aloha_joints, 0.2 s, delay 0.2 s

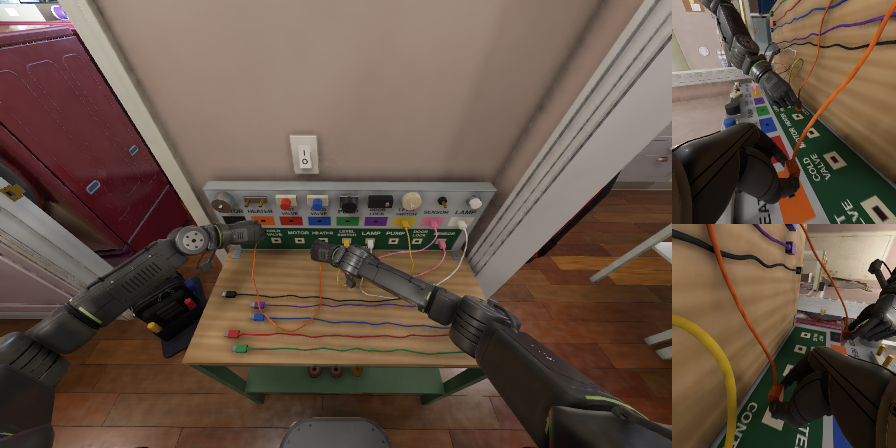R joints 44 16 -70 75 21 -24 -37, 609 47 863, 80 -1 -60, 1 100 -1, 6, tips 13 27 104, 13 53 105, 5 38 53, -9 35 47, -18 35 43. L joints 34 55 -44 95 90 -30 -98, 599 238 959, 80 -1 -60, 1 100 -1, 6, tips 13 -26 104, 14 -52 105, 6 -37 53, -9 -35 48, -18 -34 44. Torso joints 789. Base. Head 0 45. Camera 136 2 1462, 71 0 -71, 0 -100 0
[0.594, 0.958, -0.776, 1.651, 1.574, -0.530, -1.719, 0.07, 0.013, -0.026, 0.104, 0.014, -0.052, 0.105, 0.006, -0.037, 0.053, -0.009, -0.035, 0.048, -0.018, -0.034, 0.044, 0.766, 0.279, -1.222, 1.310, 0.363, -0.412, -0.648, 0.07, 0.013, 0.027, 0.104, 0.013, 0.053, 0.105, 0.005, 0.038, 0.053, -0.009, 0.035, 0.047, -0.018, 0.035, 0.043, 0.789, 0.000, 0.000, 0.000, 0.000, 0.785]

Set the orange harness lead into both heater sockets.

[0.596, 0.955, -0.778, 1.652, 1.565, -0.529, -1.711, 0.00, 0.014, -0.038, 0.101, 0.015, -0.041, 0.101, 0.006, -0.037, 0.053, -0.009, -0.035, 0.047, -0.018, -0.034, 0.044, 0.767, 0.282, -1.223, 1.312, 0.365, -0.411, -0.648, 0.00, 0.013, 0.038, 0.100, 0.015, 0.042, 0.101, 0.005, 0.038, 0.053, -0.009, 0.035, 0.047, -0.018, 0.035, 0.044, 0.789, 0.000, 0.000, 0.000, 0.002, 0.787]
